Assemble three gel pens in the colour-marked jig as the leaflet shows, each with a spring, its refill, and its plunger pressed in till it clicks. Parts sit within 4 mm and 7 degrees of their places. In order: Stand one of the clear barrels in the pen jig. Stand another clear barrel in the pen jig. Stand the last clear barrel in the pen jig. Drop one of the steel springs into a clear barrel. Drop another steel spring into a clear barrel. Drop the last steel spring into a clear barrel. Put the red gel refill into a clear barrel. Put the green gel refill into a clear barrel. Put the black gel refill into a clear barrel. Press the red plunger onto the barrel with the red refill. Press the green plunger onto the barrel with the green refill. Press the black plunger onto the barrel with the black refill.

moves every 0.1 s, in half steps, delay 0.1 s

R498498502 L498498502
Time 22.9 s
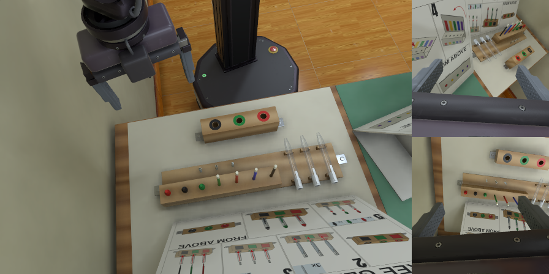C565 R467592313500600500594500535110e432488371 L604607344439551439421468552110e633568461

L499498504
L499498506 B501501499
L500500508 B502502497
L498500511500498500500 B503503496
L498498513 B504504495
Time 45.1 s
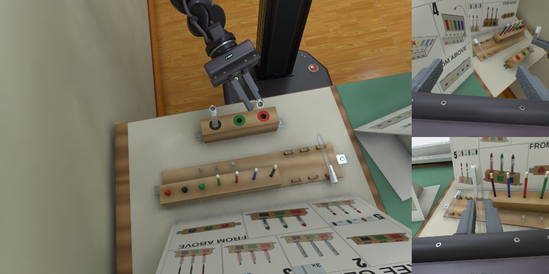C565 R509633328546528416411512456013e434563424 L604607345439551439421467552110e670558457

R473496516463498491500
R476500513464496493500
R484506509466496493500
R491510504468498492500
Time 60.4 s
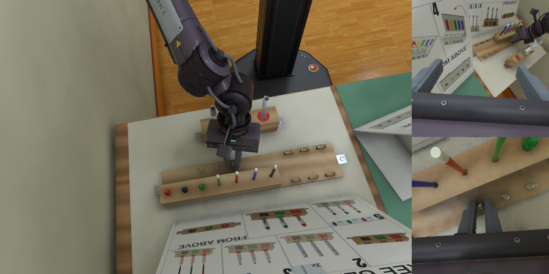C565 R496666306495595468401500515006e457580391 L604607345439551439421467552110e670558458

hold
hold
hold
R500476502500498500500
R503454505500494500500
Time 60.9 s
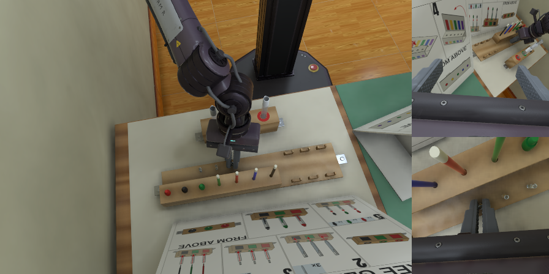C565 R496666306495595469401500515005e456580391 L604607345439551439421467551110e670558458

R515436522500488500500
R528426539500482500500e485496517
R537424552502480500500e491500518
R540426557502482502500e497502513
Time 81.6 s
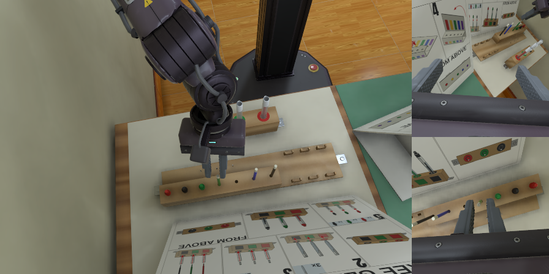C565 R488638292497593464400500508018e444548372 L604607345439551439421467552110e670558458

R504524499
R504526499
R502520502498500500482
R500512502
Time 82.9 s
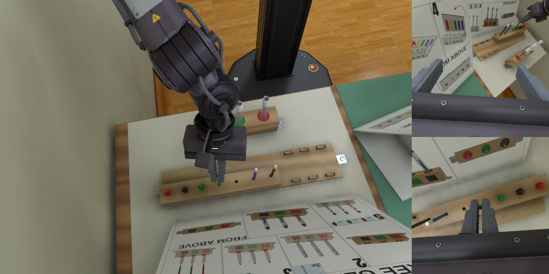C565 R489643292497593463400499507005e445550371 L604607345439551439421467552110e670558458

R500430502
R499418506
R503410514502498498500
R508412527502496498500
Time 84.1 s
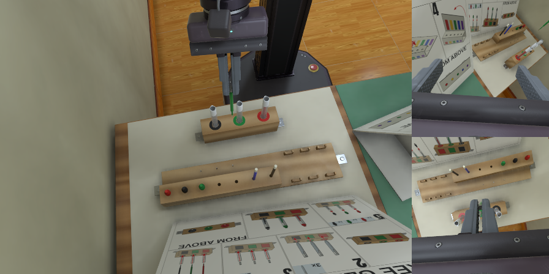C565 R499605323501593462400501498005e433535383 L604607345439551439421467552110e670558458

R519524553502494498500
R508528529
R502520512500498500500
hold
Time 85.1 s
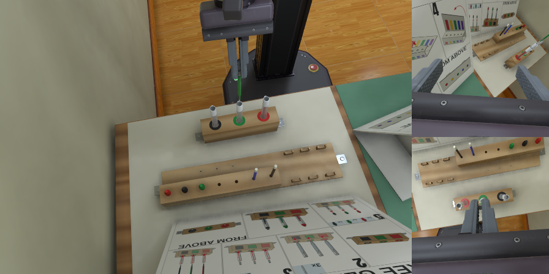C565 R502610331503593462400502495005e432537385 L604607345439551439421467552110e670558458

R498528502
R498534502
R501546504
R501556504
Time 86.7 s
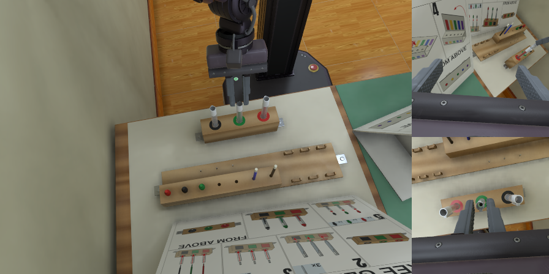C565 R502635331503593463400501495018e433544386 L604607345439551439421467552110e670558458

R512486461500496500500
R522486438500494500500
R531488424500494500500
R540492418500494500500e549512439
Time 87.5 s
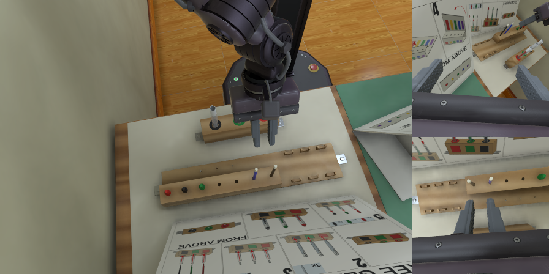C565 R515634302506593464401501487018e451550366 L605607344439551439421467551110e670558458

R515522472500494500500
R506514489
hold
hold
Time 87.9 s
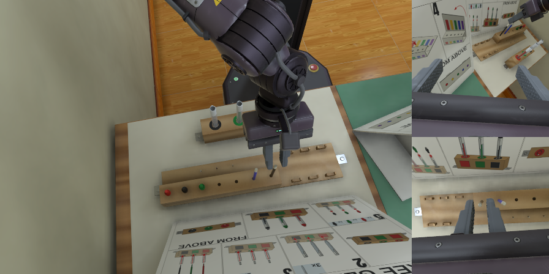C565 R519638296507593464401501483018e455552364 L604607345439551439421467552110e670558458

hold
R498512502
R500526502498500502500
R500528502
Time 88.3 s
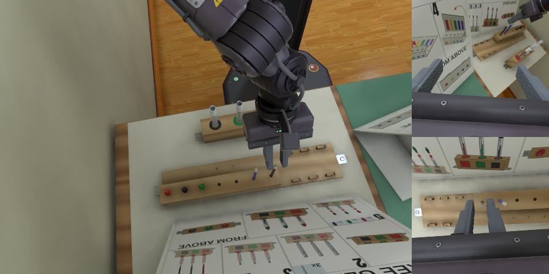C565 R518640296506593464401500483018e456553364 L604607345439551439421467552110e670558458

R498520502500500500482
R498512502
R500506502
hold
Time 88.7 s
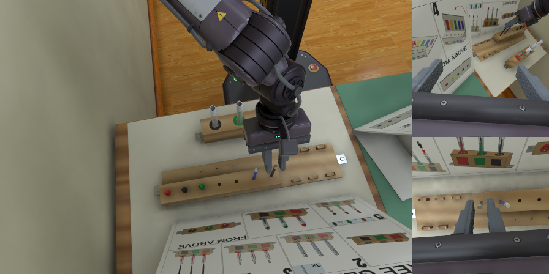C565 R519644296506593464401500483012e457554364 L604607345439551439421467552110e670558458

hold
hold
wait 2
R498478502
R498454502
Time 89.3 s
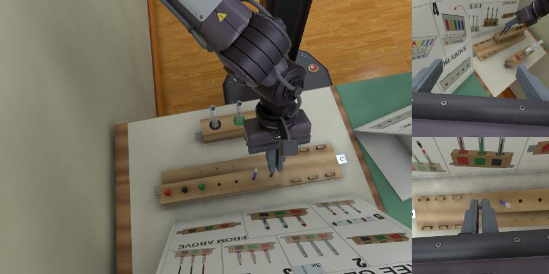C565 R519644296506593464401500483005e456554364 L604607345439551439421467552110e670558458

R498430502
R497416505500504500500
R488410513500508500500
R476412523500510500500
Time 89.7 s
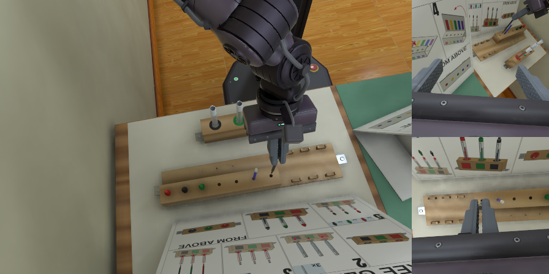C565 R518628297506593463401500485005e452548364 L604607345439551439421467552110e670558458

R463424538500510500500
R452436553500512500500
R443450561500512498500
R438462566502512500500
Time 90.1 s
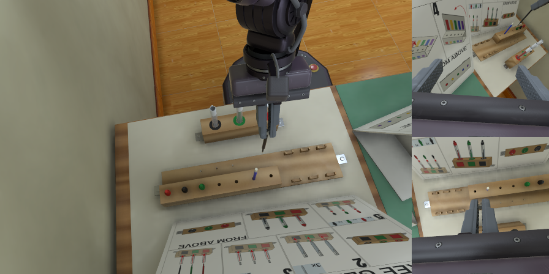C565 R509612306503593462400500493005e442542371 L604607345439551439421467552110e670558458

R434474569502512500500
R434484569500512500500
R436494566500514500500
R441506563502514500500
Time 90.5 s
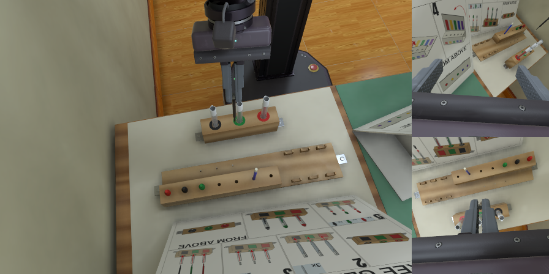C565 R495607320500593462400501503005e431535386 L604607345439551439421467552110e670558458

R458514545500512498500
R475520528500512498500
R489514515
hold
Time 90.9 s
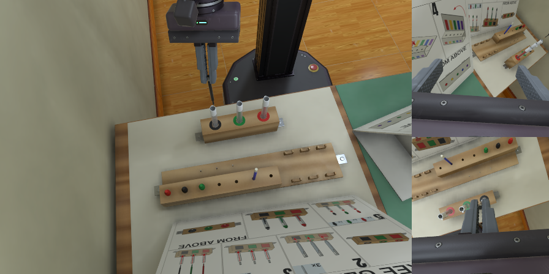C565 R487610329497593463401502512005e427533394 L604607345439551439421467552110e670558457

hold
hold
hold
hold
R498510500500500502500
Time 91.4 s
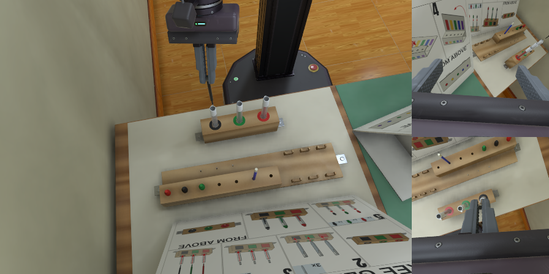C565 R487610329497593463401502512005e427533394 L604607345439551439421467552110e670558458

R500522500
R500528500
R500532500
R500546502
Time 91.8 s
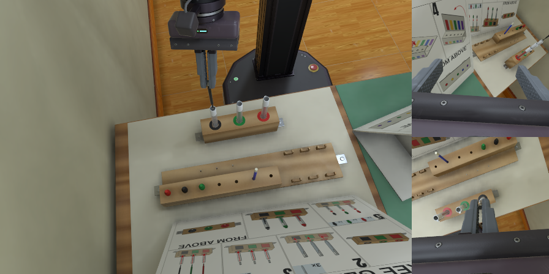C565 R487615329496593463401501512005e428535393 L604607345439551439421467551110e670558458

R498558502
R498562502
R498560502
R498550502e509512492
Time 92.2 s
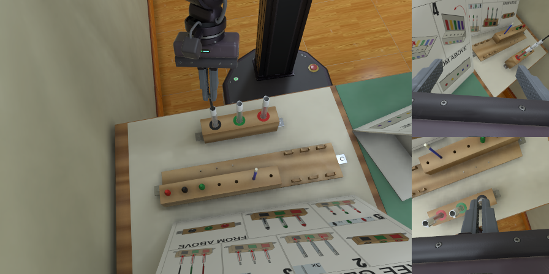C565 R487628329496593463401501512005e429539393 L604607345439551439421467552110e670558458

R500536502500500500513
R500518502
hold
hold
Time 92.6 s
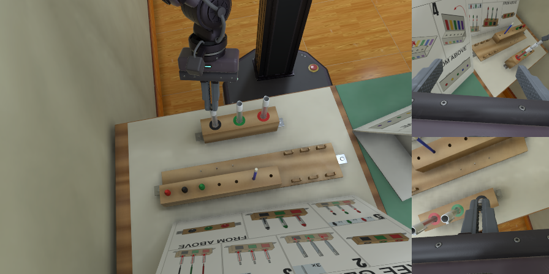C565 R487635329496593463401501512005e429540392 L604607345439551439421467552110e670557458

hold
hold
hold
hold
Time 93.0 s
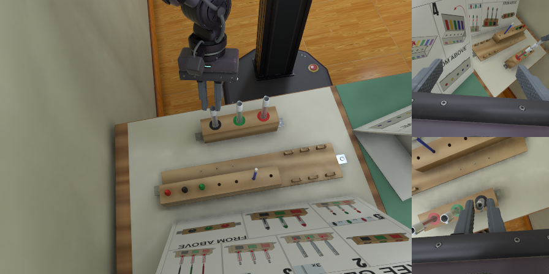C565 R486635329496593463401501512018e429540392 L604607345439551439421467552110e670558458

hold
hold
hold
hold
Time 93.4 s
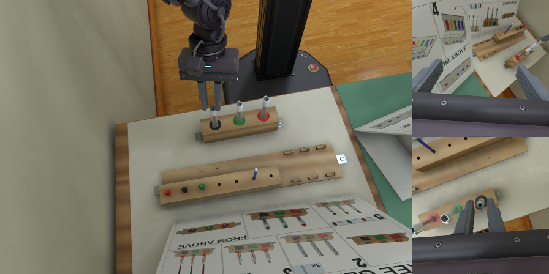C565 R486635329496593463401501512018e429540392 L604607345439551439421467552110e670558458

R496494478
R489492455
R473500436
R458510423498500500508
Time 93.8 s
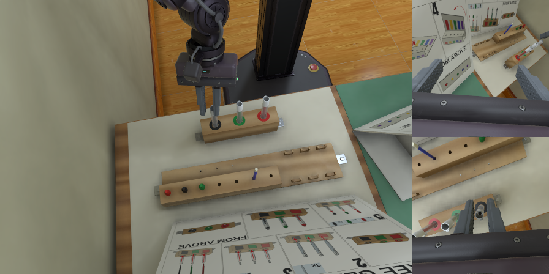C565 R485634322496593463401501512018e431541389 L604607345439551439421467552110e670558458

R449518421
R445524421498502500500
R442528424
R441532430
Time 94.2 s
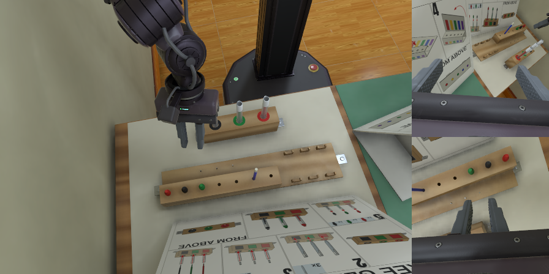C565 R473640304495593463401500513026e434544384 L604607345439551439421467551110e670557458

R442536434498500500500
R447540441
R461538459
R477530476
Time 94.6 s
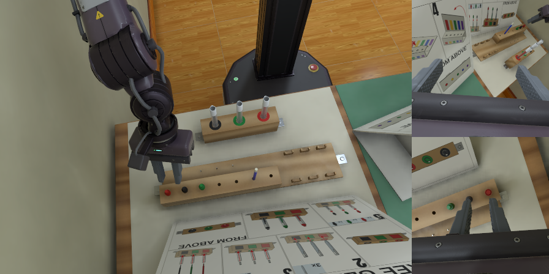C565 R461648289496593463401500513026e440549377 L604607345439551439421467551110e670557458

R488516492498500502500
hold
hold
R500498502
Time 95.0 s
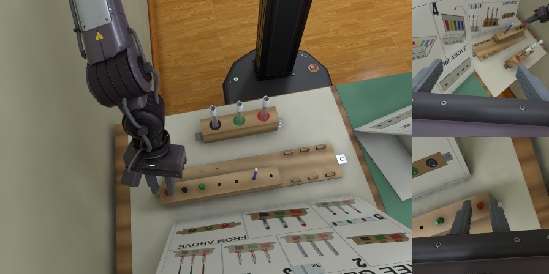C565 R459652287495592462401500513026e442550376 L604607345439551439421467552110e670557458

R500502502
R502514502
R503526504500502498500
R502528502
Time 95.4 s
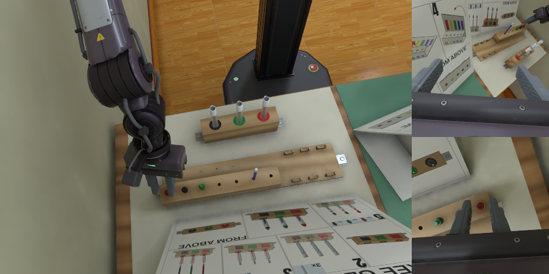C565 R459654287495592462401500513026e443552376 L604607345439551439421467551110e670557458

R498524502498500500474
R500516502
R500506502500500500500
hold
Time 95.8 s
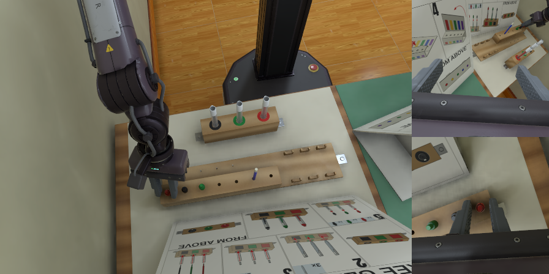C565 R459659287495592462401500514016e445554375 L604607345439551439421467552110e670557458

hold
R500498502
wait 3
R500476502
R505454505500498500500
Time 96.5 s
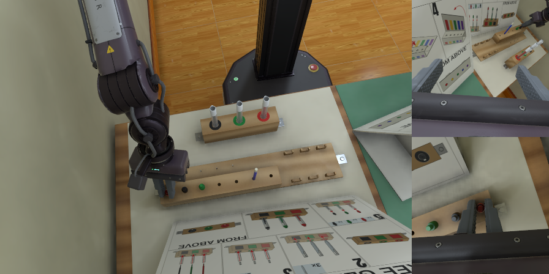C565 R459657287495592462401500514012e444553376 L604607345439551439421467551110e670557458

R525444521500492500500
R547446539500486500500
R563452550500486500500e473470520
R570458555500488500500
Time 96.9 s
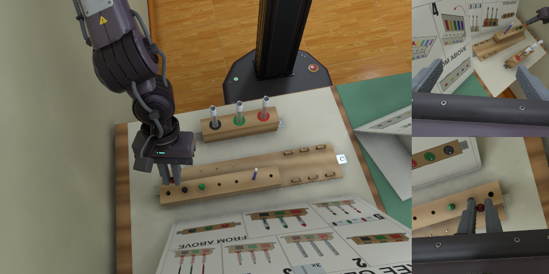C565 R468646294498592461400500505012e437546380 L604607345439551439421467552110e670558458

R573462557502488500500
R573466559502490500500
R571468559500492500500
R573470559500492500500
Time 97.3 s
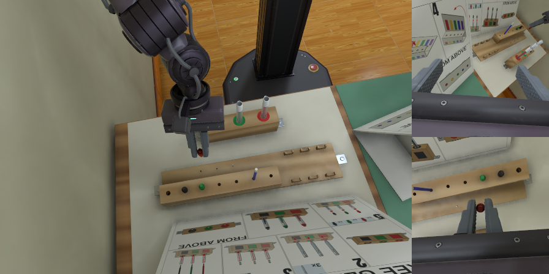C565 R484638307501592461400500497012e434543384 L604607345439551439421467552110e670558458

R574472560500490500500
R574474560500490500500
R573474559502490500500
R575478558502490500500
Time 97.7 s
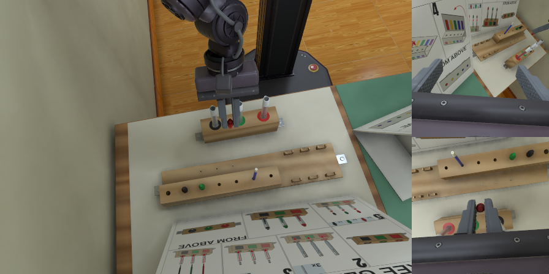C565 R500632320504592462401500490012e435544383 L604607345439551439421467552110e670558458

R573482559500490500500
R567490556500488500500
R552500543500486500500
R532508526500488500500
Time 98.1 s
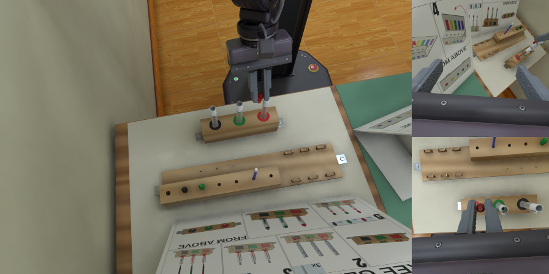C565 R515630331507592462402500481012e439548379 L605607345439551439421467552110e670558458

R515506513
hold
hold
hold
R498506500
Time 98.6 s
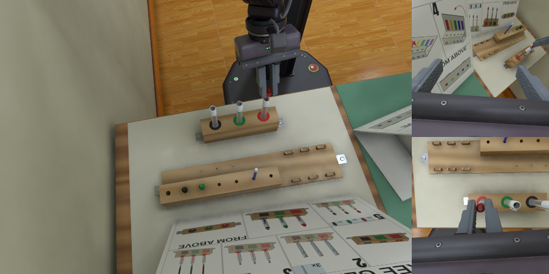C565 R517631333508592462402500478012e439549379 L604607345439551439421467552110e670558458

R496512501
R498514502
R498512502
R498508500
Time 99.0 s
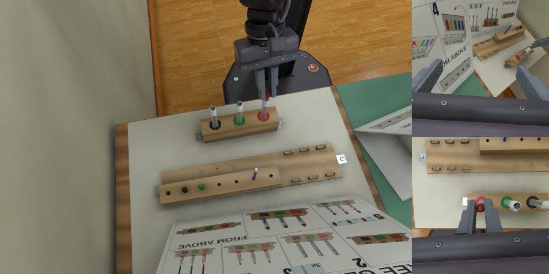C565 R517633333508592462402500478012e439550379 L604607345439551439421467552110e670558458

hold
R500498502
hold
R500498502
